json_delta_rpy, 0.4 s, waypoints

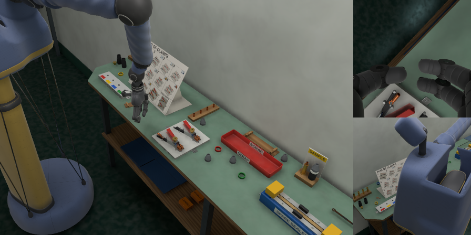R 243 -623 86, 2 -1 -100, 94 34 1, 15, tips 0 -19 158, 15 18 160, -15 18 160. Base. Camera -802 -1469 1163, 67 40 -63, 53 -85 2

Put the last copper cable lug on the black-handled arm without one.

{"arm": {"position": {"x": 92.4, "y": 118.8, "z": -0.7}, "rotation": {"roll": -0.7, "pitch": 0.4, "yaw": 24.0}, "thumb": {"thumb_x": 0.0, "thumb_y": 0.1, "thumb_z": 0.1}, "index": {"index_x": 0.0, "index_y": 0.2, "index_z": -0.1}, "middle": {"middle_x": 0.0, "middle_y": 0.3, "middle_z": 0.0}}, "base": {"forward": 0.0, "left": 0.1, "turn_left": 0.0}}
